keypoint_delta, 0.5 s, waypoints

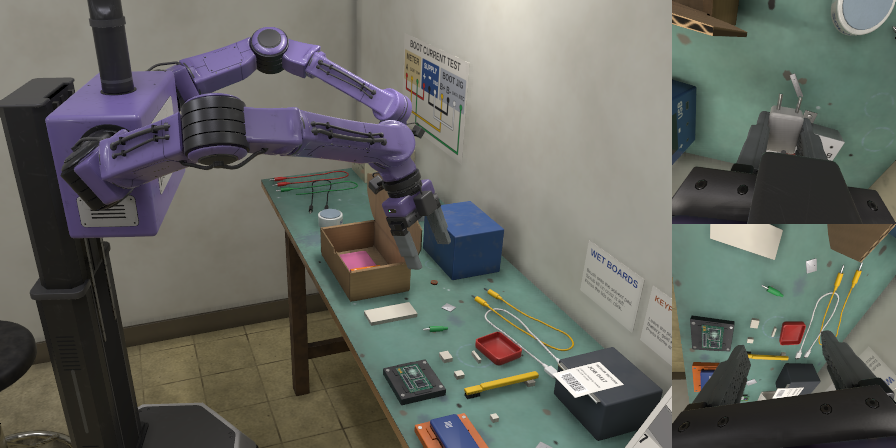R 163 596 1083, 36 93 -11, 66 -17 73, 81. L 129 675 1552, 0 100 0, -41 1 91, 33. Base. Camera 779, -1 45 89, 100 1 0

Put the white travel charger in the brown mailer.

R500500499 L368501477503499463494500540 B500500500
